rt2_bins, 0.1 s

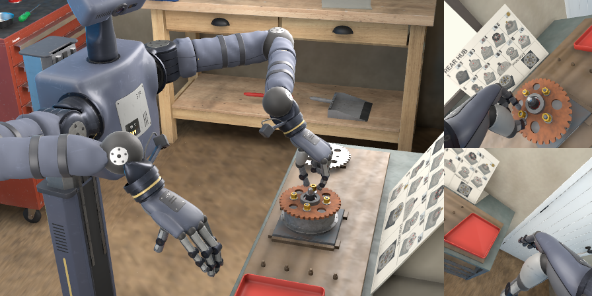R 469 -396 1106, 0 0 -100, 100 0 0, 96, tips 15 -12 123, 21 106 124, 4 106 125, -13 107 122, -28 104 102. L 542 119 974, 0 1 -100, -100 8 0, 10, tips 14 -30 124, 16 -64 125, 7 -44 65, -10 -41 58, -22 -41 53. Base. Camera 939 -1207 1826, -38 79 -48, 91 42 -4

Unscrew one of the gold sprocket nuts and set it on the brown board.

0 128 128 128 128 128 128 0 128 128 128 128 128 128 128 128 128 128 128 128 128 128 128 128 128 128 128 128 93 228 128 128 128 128 128 128 128 129 129 128 129 128 129 130 130 128 128 128
